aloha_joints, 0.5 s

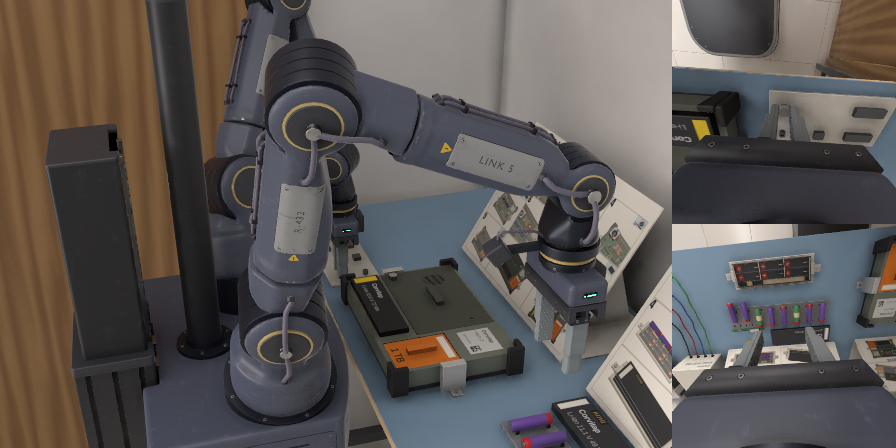R joints 8 4 -4 105 -21 68 -4, 375 -341 242, 0 0 -100, 0 100 0, 60. L joints 19 22 -5 141 -61 19 33, 262 290 31, 0 0 -100, 2 100 0, 15. Torso joints 538. Base. Camera -84 -1099 845, 21 87 -45, 97 -25 -3
[0.338, 0.378, -0.084, 2.454, -1.060, 0.330, 0.581, 0.14, 0.134, 0.074, -0.073, 1.835, -0.361, 1.178, -0.078, 0.55, 0.538, 0.000, 0.000, 0.000]

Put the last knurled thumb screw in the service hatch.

[0.399, 0.255, 0.030, 2.452, -0.856, 0.444, 0.400, 0.00, 0.135, 0.073, -0.073, 1.836, -0.361, 1.178, -0.078, 0.55, 0.538, 0.000, 0.000, 0.000]
